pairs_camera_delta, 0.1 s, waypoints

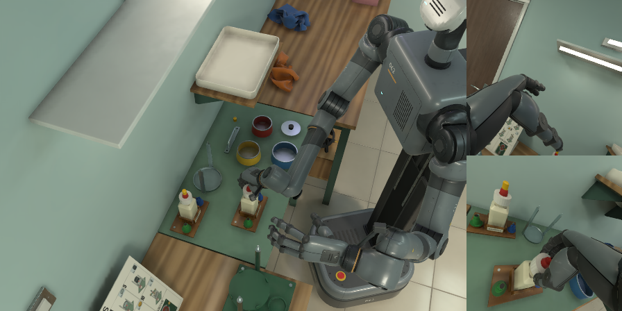R 59 128 1631, 0 59 80, -59 -65 48, 39, tips 17 20 123, 26 75 125, 6 75 124, -14 43 56. L 148 157 1059, -47 -47 74, 87 -11 49, 96, tips 17 13 122, 29 -106 124, 6 -107 125, -18 -107 121. Base. Camera 1564, -3 -58 -81

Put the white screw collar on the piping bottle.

R: position x=-1 y=+0 z=+1 rotation rx=+0.9 ry=+7.7 rz=+10.3 grip=-14 thumb thumb_x=+2 thumb_y=+19 thumb_z=-4 index index_x=-1 index_y=-10 index_z=-1 middle middle_x=+0 middle_y=-10 middle_z=-2 ring ring_x=+0 ring_y=+0 ring_z=+0 | L: position x=+0 y=+0 z=+2 rotation rx=+0.0 ry=+0.1 rz=+0.0 | base forward=+0 left=+0 turn_left=+0.0
